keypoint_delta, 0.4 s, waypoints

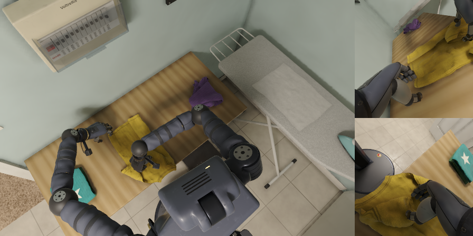R -153 1219 257, 30 89 34, -59 45 -67, 41, tips 15 19 124, 21 75 126, 4 75 125, -13 75 121, -28 77 109. L -377 1199 386, 2 100 2, -76 3 -65, 42, tips 15 -18 125, 21 -75 125, 4 -76 125, -12 -76 122, -27 -78 109. Base. Camera 1266, 0 92 38, 100 0 0

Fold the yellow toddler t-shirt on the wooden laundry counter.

R505469510489516485479507476t500500500i500500500m500500500r500500501l500500500 L500500500504500503497500497t500500500i500500500m500501500r500500500l500500500 B500500500
